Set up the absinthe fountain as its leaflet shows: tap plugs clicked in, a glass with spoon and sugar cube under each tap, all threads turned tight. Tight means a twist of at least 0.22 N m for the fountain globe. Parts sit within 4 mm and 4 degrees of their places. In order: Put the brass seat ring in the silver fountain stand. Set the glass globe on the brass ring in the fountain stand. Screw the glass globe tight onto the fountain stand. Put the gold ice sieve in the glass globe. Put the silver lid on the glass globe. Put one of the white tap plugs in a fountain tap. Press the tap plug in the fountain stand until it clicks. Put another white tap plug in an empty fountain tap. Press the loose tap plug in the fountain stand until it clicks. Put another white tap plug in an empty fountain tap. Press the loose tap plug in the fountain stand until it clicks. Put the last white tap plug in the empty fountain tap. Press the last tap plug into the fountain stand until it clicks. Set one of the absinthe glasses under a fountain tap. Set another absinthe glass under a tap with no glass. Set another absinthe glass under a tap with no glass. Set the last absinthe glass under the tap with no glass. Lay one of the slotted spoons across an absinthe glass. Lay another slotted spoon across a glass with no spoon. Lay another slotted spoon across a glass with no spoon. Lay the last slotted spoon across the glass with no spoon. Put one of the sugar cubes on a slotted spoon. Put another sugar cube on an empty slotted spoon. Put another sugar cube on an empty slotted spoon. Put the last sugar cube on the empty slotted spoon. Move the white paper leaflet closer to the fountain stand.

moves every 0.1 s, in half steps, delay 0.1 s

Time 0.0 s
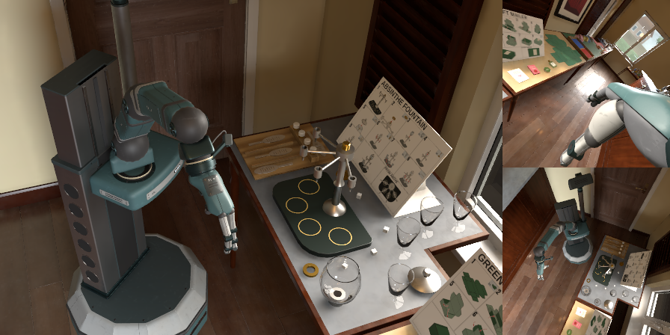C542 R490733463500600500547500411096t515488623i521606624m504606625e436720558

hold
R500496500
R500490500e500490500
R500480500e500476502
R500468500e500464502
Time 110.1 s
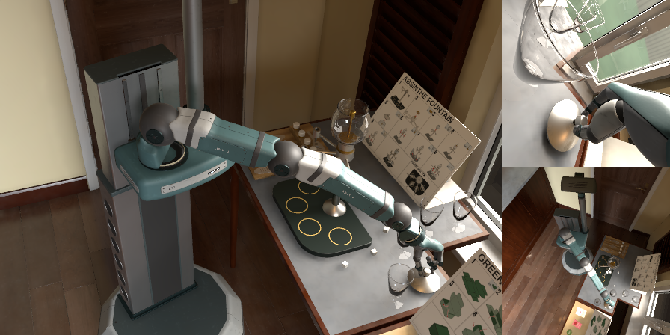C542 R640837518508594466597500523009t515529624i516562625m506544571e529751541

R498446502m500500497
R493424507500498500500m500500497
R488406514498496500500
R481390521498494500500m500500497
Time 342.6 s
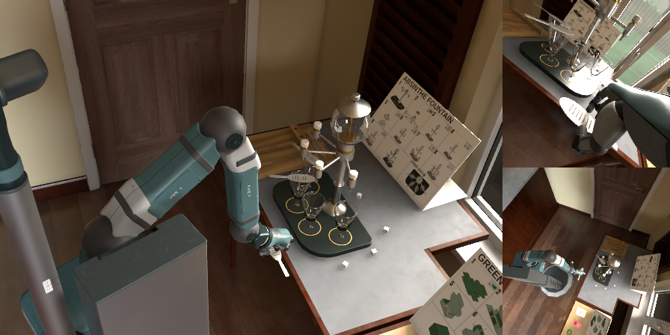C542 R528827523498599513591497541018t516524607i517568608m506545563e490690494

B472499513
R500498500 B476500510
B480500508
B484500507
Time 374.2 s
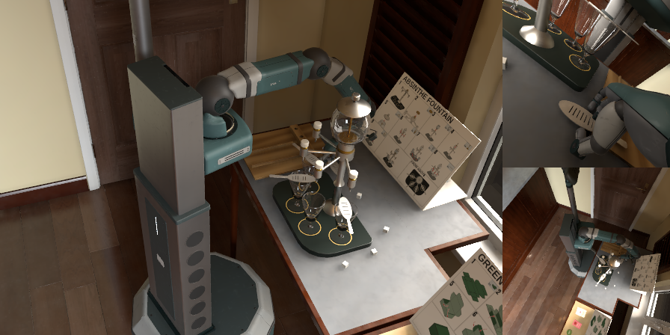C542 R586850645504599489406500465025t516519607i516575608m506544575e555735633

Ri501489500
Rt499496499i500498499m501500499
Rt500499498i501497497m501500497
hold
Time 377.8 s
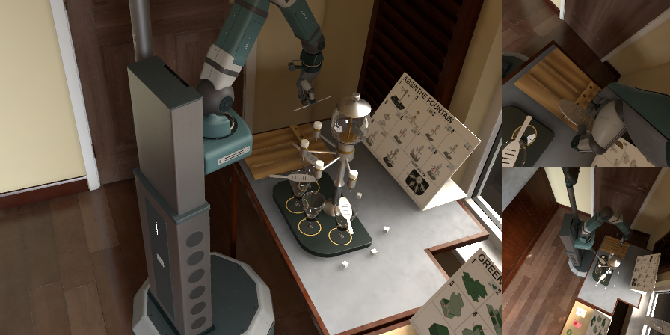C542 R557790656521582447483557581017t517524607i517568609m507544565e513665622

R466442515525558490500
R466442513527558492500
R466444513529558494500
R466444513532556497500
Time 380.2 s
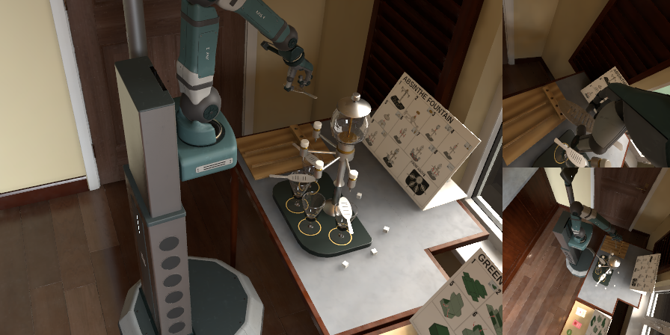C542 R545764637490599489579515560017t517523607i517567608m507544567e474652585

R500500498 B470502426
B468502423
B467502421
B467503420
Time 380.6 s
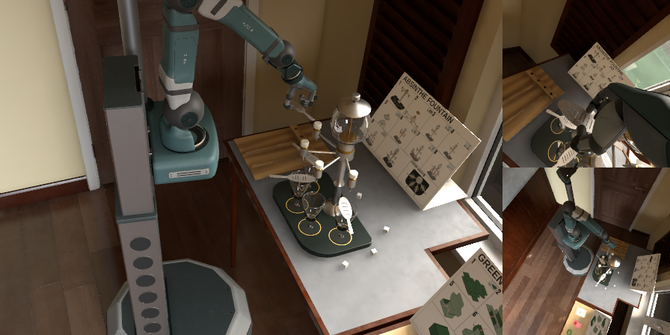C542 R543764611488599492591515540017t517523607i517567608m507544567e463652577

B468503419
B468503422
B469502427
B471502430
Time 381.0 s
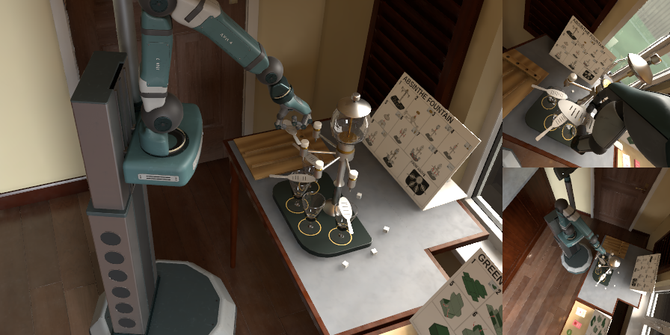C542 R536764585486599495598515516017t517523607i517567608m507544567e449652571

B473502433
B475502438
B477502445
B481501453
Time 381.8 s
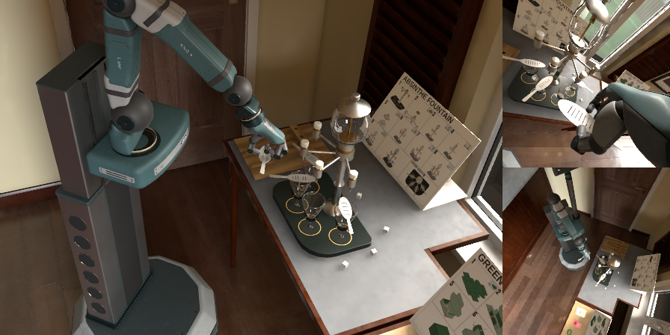C542 R517764556485599500598515486017t517523607i517567608m507544567e429652570

R502500502
hold
hold
R500500498
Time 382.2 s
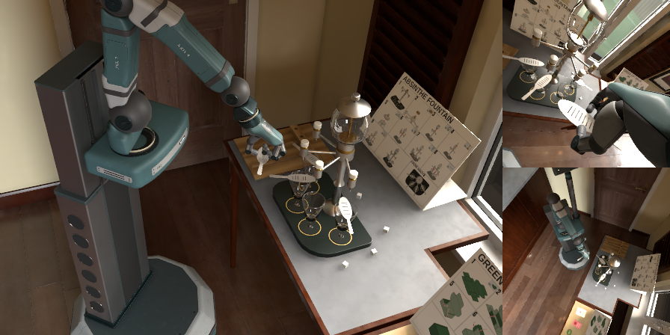C542 R516764556485599500598515485017t517523607i517567608m507544567e428652570

hold
hold
hold
R506518501503508495500
R514540502507516491500
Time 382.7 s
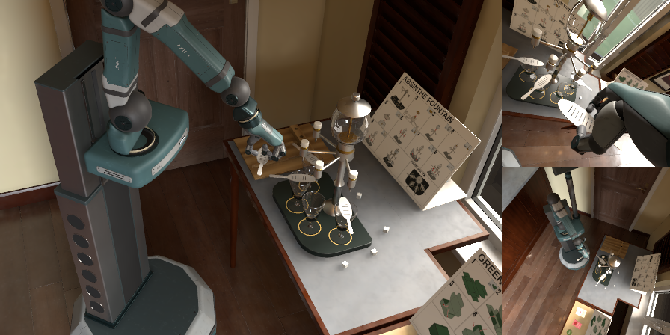C542 R516764555486599500598514484017t517523607i517567608m507544567e428652570

R527564504510522486500
R536582509514526486500
R549598517518526487500
R560606525520526487500t499502498i501496498
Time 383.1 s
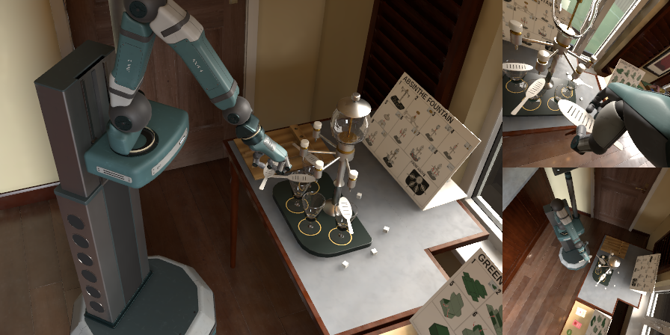C542 R523780557495599512594508468017t517523607i517567608m507544567e442654567

R569600530521524489500
R573586529521522489500t499503498m500501499
R570568524522526485500i501495498m500501498
R569550514523530478500
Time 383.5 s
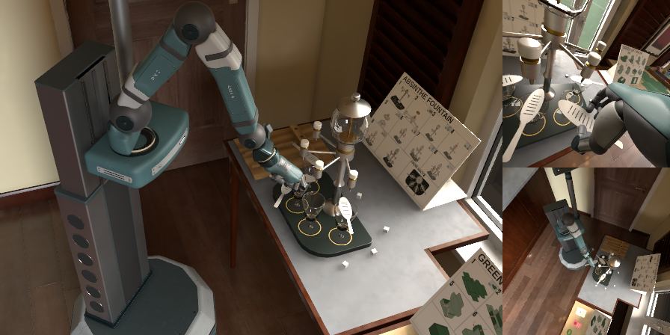C542 R538800564506596527588508453017t517523607i517568608m507544567e470666565

R565532502524532472500t500502499
R560520495525532468500m500500499
R547510493524528470500
R537502490520524473500
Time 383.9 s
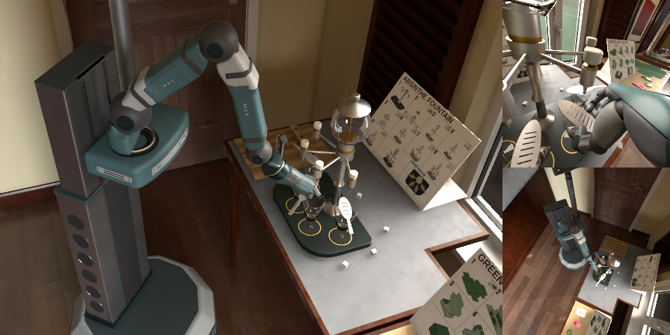C542 R553807565532586540576502435017t517524607i518567608m507545565e484677564

R521500491512514484500
R507500495503504493500t500501498i500496498
Rt500500499m500500501
Rm500499502
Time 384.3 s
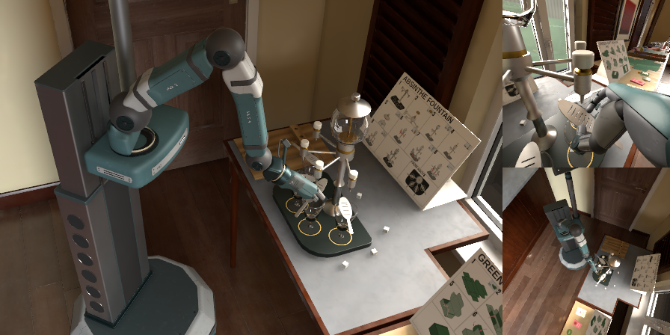C542 R557807564543579543570500429018t517523607i517567608m507545565e489682563

Rt500501499m500499503
hold
R500502500500500502500
R500508498499498508500
R497512496496496513500
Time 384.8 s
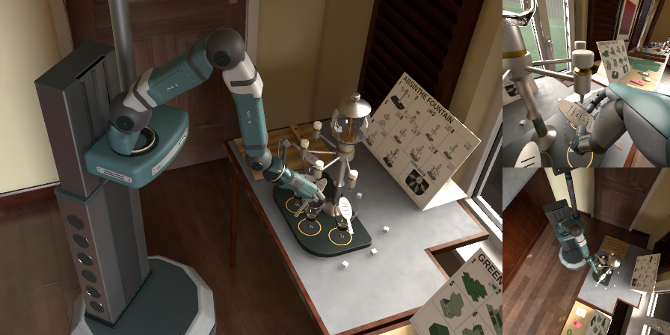C542 R557807564543580543570500429018t517523607i517567608m507544568e489682563

R497516496498496510500
R498518498499498506500
R500518498
R500514498
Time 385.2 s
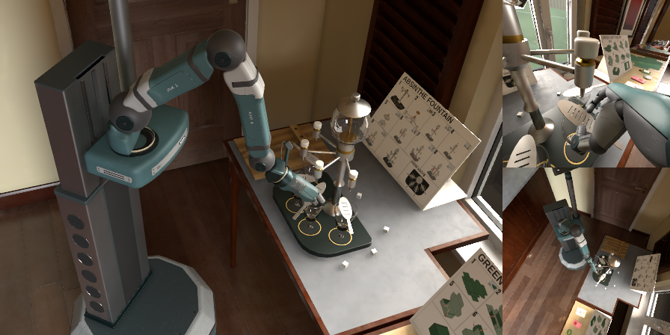C542 R557810564536583542572504430018t517523607i517567608m507544568e489683563

R500510500
R500508500
R500506500
R500506500
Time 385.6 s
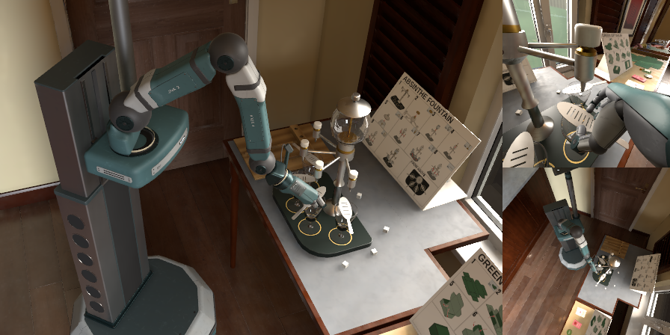C542 R557813564536583542572504430018t517523607i517567607m507544568e491685563

hold
hold
hold
hold
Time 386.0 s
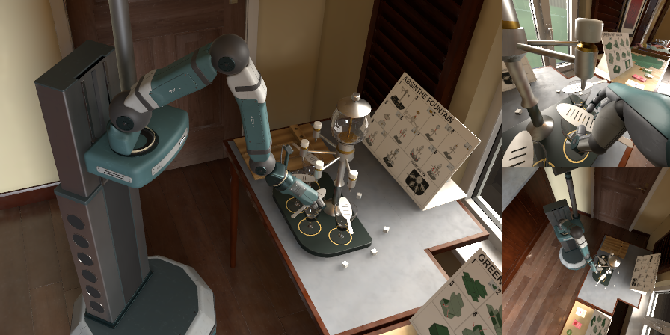C542 R557813564536583542572504430018t518523607i517567607m507544568e491685563

hold
R498500500
hold
hold
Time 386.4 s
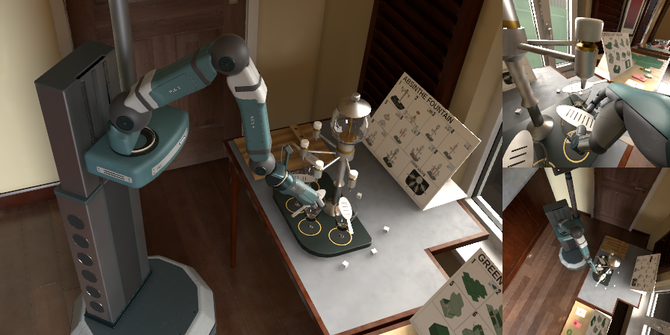C542 R557814564536583542572504430018t518523607i517567608m507544568e491685563

hold
R500500500i500499500
Rt500501500i500499500
Rt500498500i500502500
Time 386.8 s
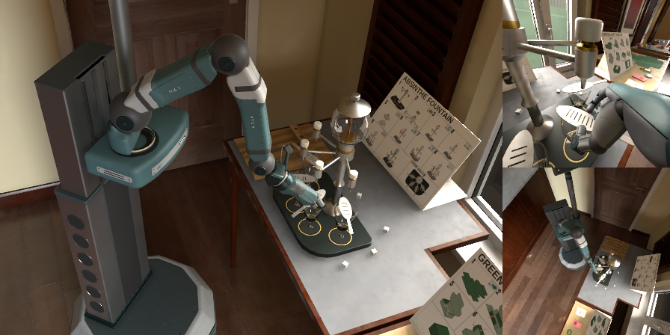C542 R557814564536583542572504430018t517523607i517567608m507544568e491685563

Rt500495501i500504500
Rt499496500i499505500
Rt499499500i499504500m500500503
Rt499501499m500500505
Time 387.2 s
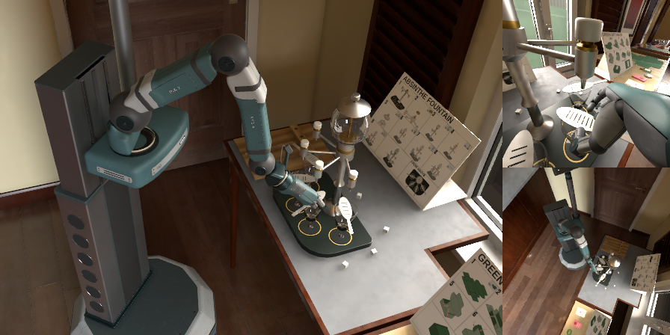C542 R557814564536583542572504430024t517519607i517572608m507544568e492685563

Rm500500505
R500490500
R500474500m500500502
R498472500
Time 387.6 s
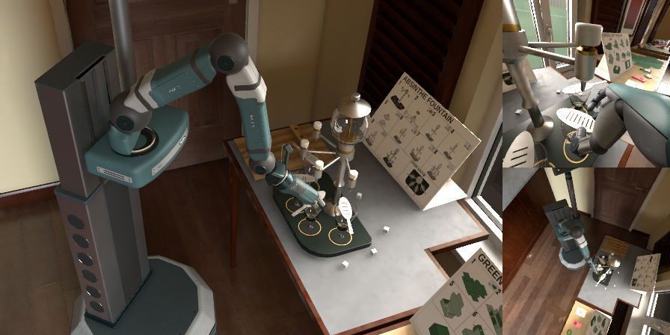C542 R557812564536583542572504430023t516520607i516573608m507543573e491685563

R500484500
hold
hold
hold
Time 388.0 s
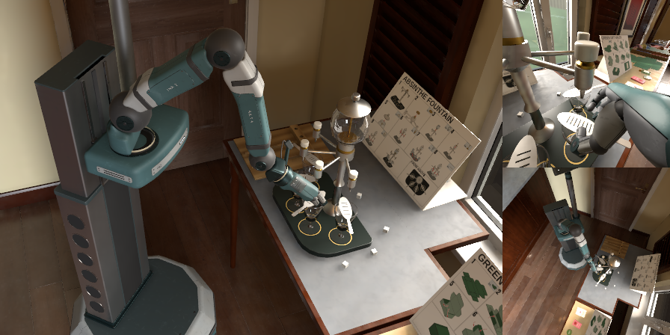C542 R557809564536583542572504430023t516520607i516573608m507543574e489682563

Rt500500501i500501502
Rt501496508i499508510
Rt501485516i498520516
Rt499474515i499526513
Rt500474509i500520506
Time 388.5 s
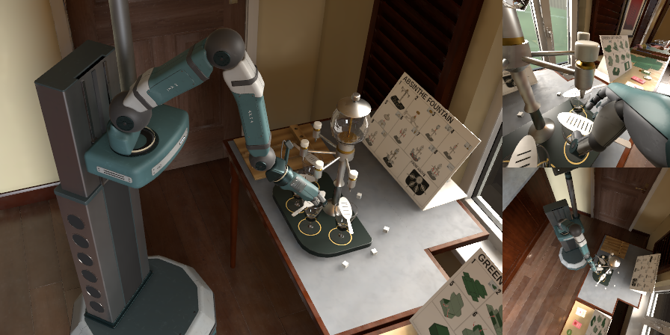C542 R557809564536583542572504430040t517511619i514588622m507543574e489682563

Rt500482502
Rt499492499i501505499
Rt498497499
hold
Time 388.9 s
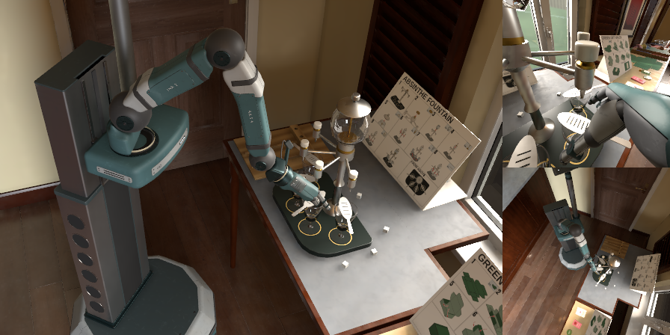C542 R557809564536583542572504430070t516489623i515604624m507543574e489682563

hold
R497492492500502500500t500516501i500489501
R494482485500504502500
R493476479501504504500t500515501i500486501
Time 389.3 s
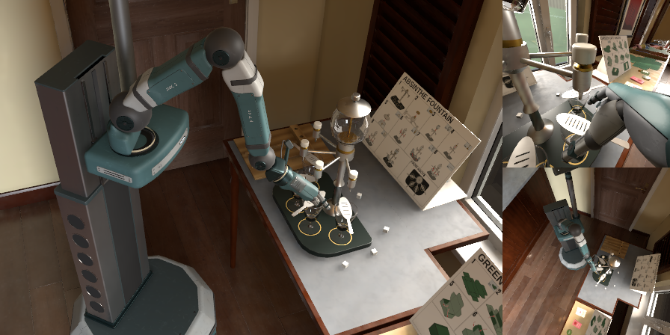C542 R556808563536583542571504430060t515496624i516599625m507543574e488681563

R492476473500506502500t500512500i500487500
R495480468500506502500t500514500i500487500
R499486468500506502500t500513500i500488500
R503494467500506502500t500511500i500488500
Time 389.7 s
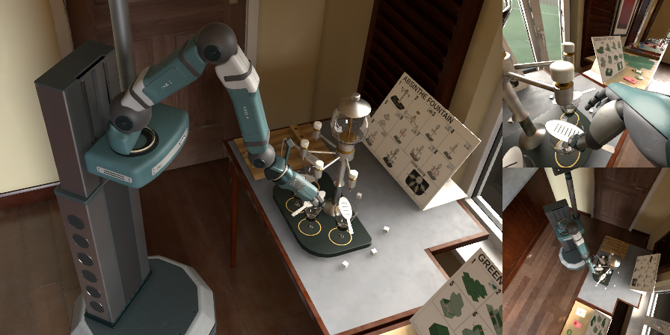C542 R555803557536584540568506427035t515513624i516582625m507543574e484677561

R505500465500508500500t500505500i500492500
R509508464500508500500t500507499i500491499m500500499
R513514464500506500500t500501500i500496500m499500500
R518526459500506498500t500503500
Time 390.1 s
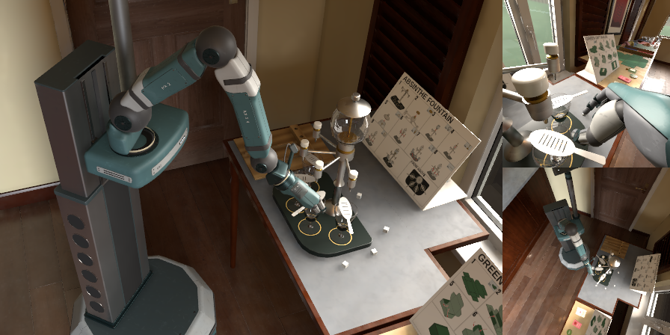C542 R557804550538584539564506423020t515522624i516571625m507543574e484678557

R523536454499508496500t501511498i501489498m500500499
R527546451499508496500t500501500i500499500m500500501
R533554451497508496500t501510498i501490498m500500499
R535560450497506496500t499495501i499505501m500500501
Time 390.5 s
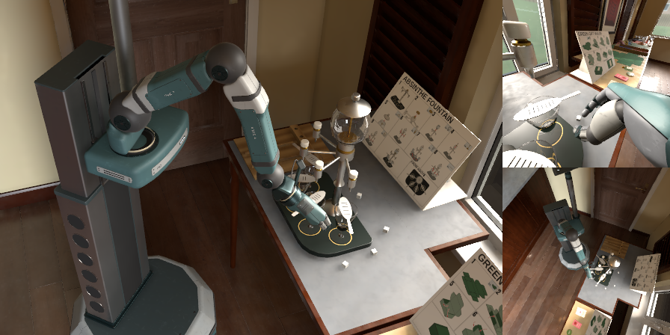C542 R563812540542583536559505420012t516527624i516566625m506543574e490686552

R536564454497506494500
R534564458t499494501
R533562465497504496500
R528556471499504496500
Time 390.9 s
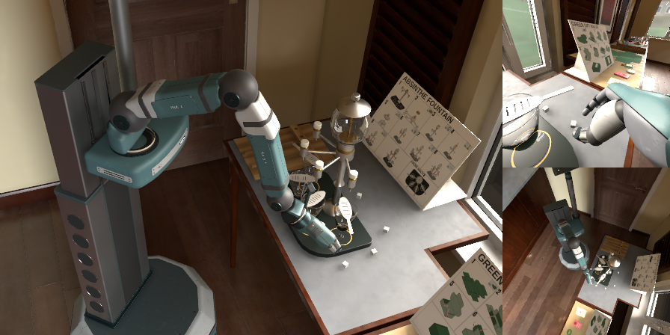C542 R571826531545583533557502418017t515524624i515569625m506543574e497700547

R523548478499502496500
R518538485
R514528488
R507514493500500498500
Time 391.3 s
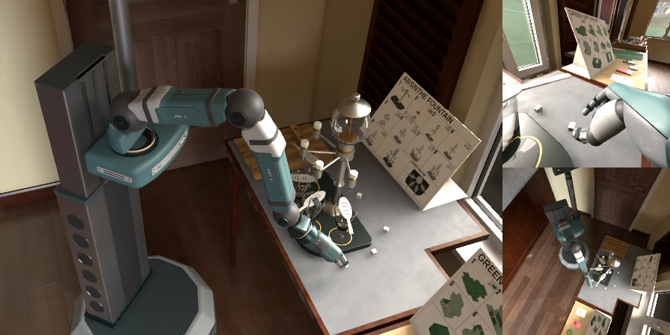C542 R577836528547582532555501417017t515524624i515569625m506543574e502712544

hold
hold
R500500498500500500500
hold
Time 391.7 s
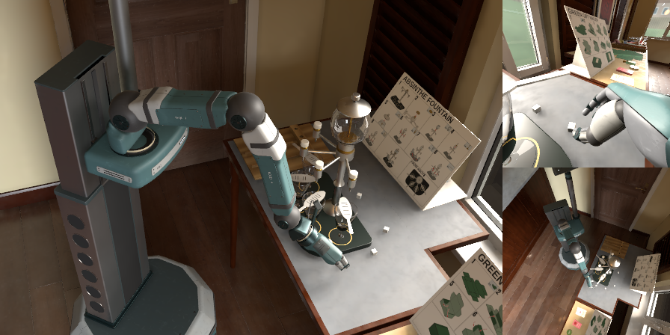C542 R577837527548582532555500417017t515524624i515569625m506543574e502715544

R502504500
R507510503
R511518506500498500500
R514524510
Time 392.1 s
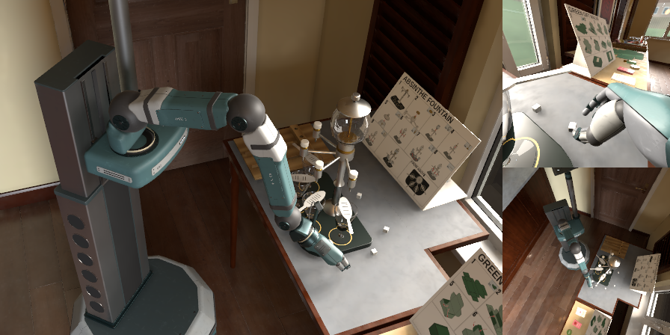C542 R578839527548582532556500417017t515524624i515569625m506543574e502716544

R514524510500498500500
R511520508500498500500
R509514505
R505510503
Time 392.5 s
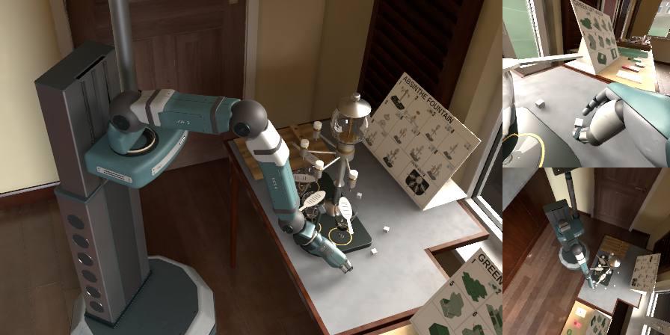C542 R581844529547582533557500418017t515524624i515569625m506543574e504721545

R505508503
R505506503500498500500
hold
hold
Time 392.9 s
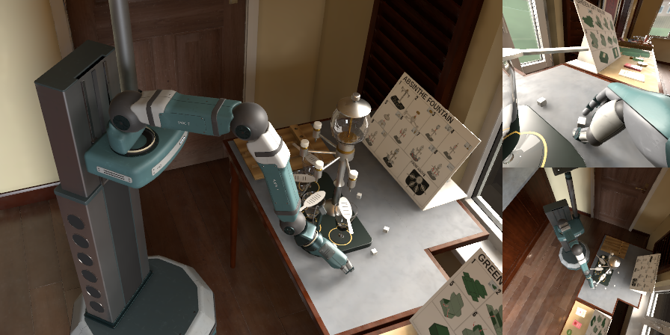C542 R582845530547582533558500418017t515524624i515569625m506543574e505724545

hold
Rt500505500i500496500
hold
Rt500505500i500496500
Rt500504500i500496500
Rt500504500i500496500
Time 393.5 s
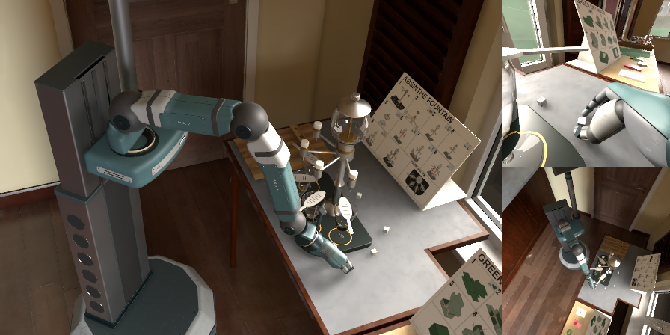C542 R582845530547582533558500418011t515528624i516566625m506543574e505724545

Ri500495500
Rt500504500i500495500
Rt500504500i500495500
Rt500499500i500498500
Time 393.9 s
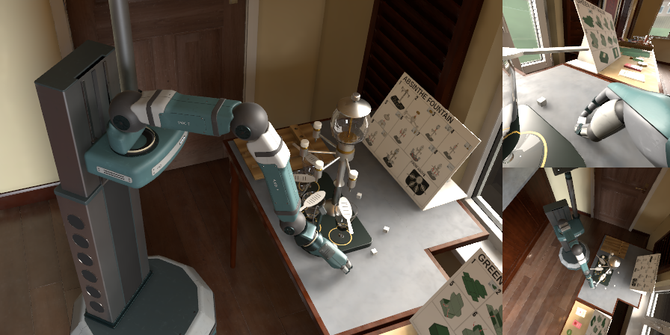C542 R582845530547582533558500418005t515532624i516561626m506543574e505724545

R500500500500500500500t500503499i501496499m500500499
Rt500506498i501494498m500500497
hold
R500490500t501508498i501494498m500500497
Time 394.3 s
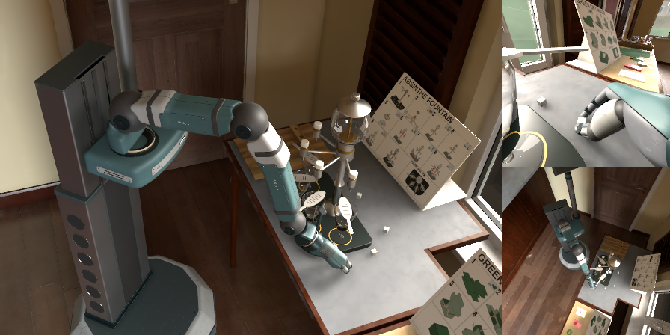C542 R582845530547582533558500418004t515532624i516559626m506543573e505724545

R498472500i501494498m500500497
R492454503m500500497
R481440511502500498500m500500497
R465428522501502496500
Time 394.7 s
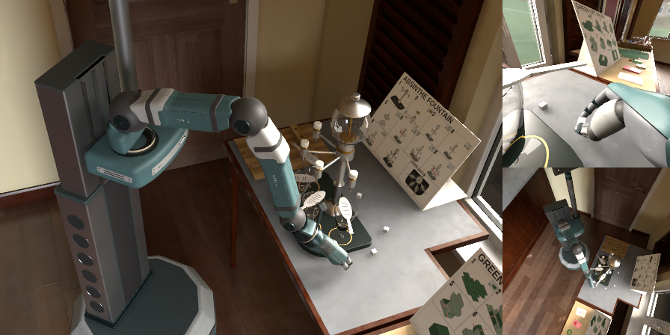C542 R581840530547582533558500418003t515533624i516559625m506544569e504718545

R446416532503502495500m500500497
R434412544505500495500
R425414554505500493500
R430422559507500493500m500501498
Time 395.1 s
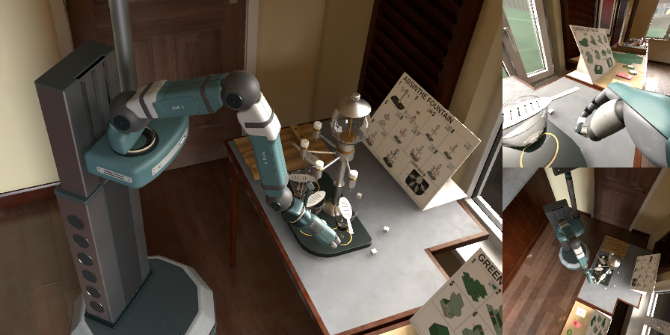C542 R570822536550579534557500418003t515533624i516559625m506544566e497699549

R442434559507498495500
R459448561506496497500
R471460565505492495500
R477472564505492493500
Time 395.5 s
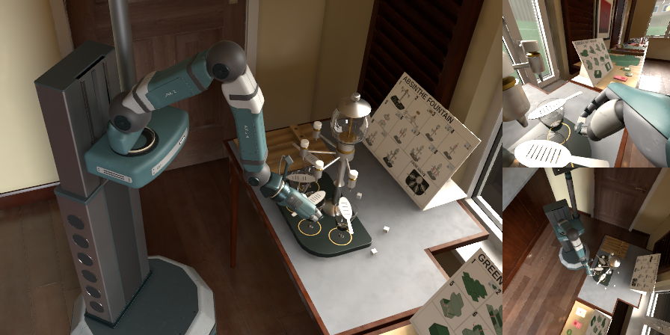C542 R557807548553575538558501418004t515533624i516559625m506545564e489684555

R479484560503492493500
R485492545503492495500
R493496523502496498500
hold
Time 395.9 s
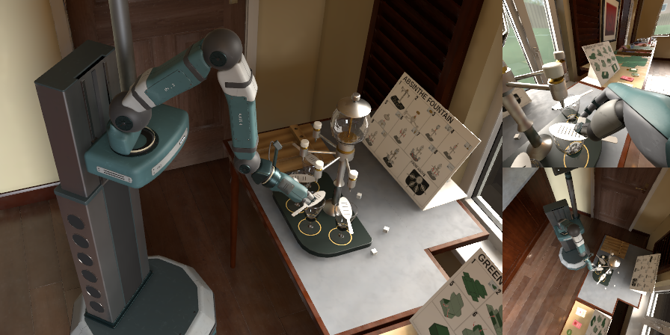C542 R552803560554572543562500422004t515533624i516559625m506545564e487681561

hold
hold
hold
R502502500
R502504500502500498500
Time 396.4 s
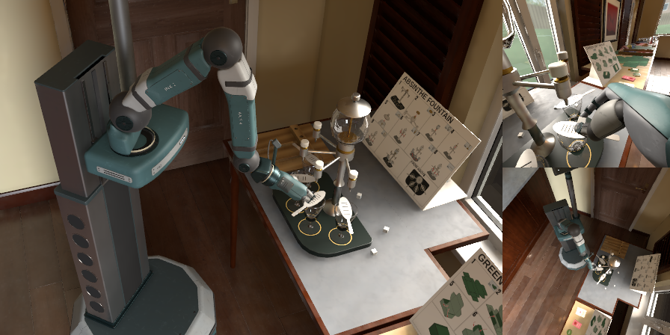C542 R552803561554572544563500422004t515533624i516559625m506545564e487680561

R505508503505502495500
R509514505507504495500
R513518508506502497500
R514518510504500497500
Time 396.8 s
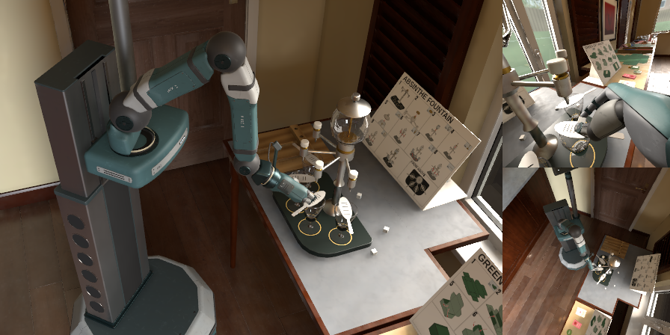C542 R554805562557569545561501421004t515533624i516559625m506545564e489683561

R511516508
R509512507500498500500
R507508505
R505506505
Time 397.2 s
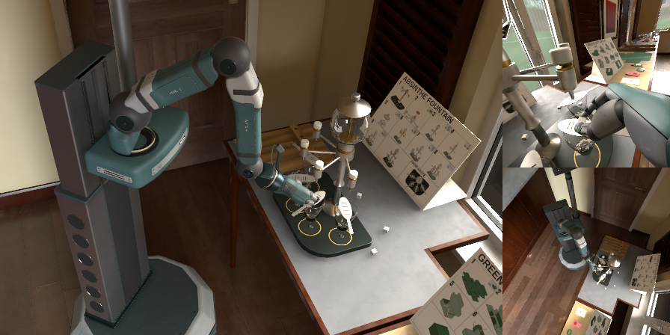C542 R556808564557568546562502421004t515533624i516559625m506545564e493687562

R503504504
R502504502500500500500
hold
hold
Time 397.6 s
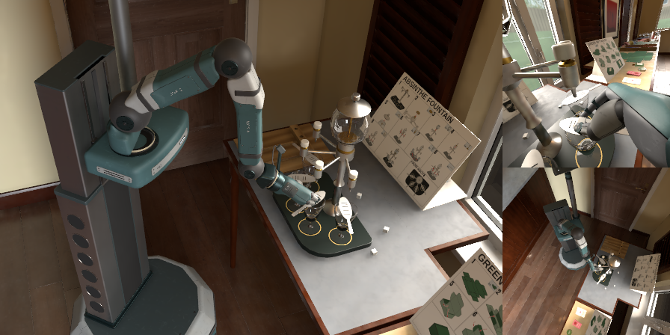C542 R557809564557568547562502422004t516533624i516559625m506545564e493688562

hold
Rt500503499i500497499
Rt500499500i500499500
Rt500498500i500502500
Rt500496500i500504500
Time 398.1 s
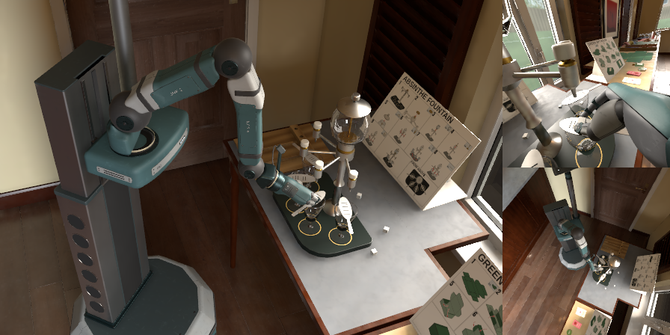C542 R557809564557568547562502422005t516532624i516559625m506545564e493688562

Rt500495500i500507500m500500502
Ri499506500m500499505
Rm500500504
Rm500499506
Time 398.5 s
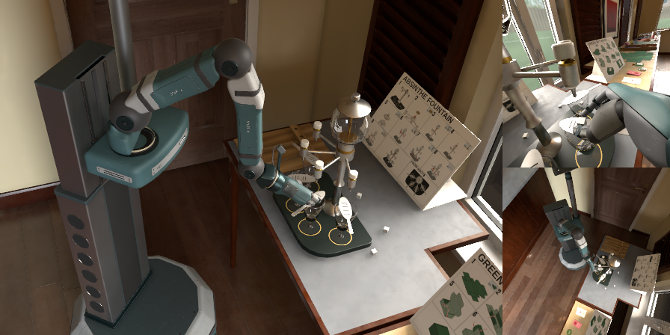C542 R557809564557568547562502422012t516527624i516565625m506544566e493688562

Rm500500505
R500498500m500499504
R498496498m500500502
Rm500500502
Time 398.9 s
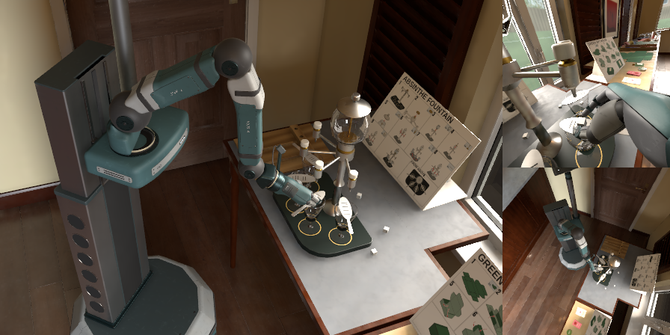C542 R557809564557568547562502422014t516527624i515567625m507543573e493688562

R491490493500502500500
R481476485500504500500
R474466478502506502500
R470462476505508505500
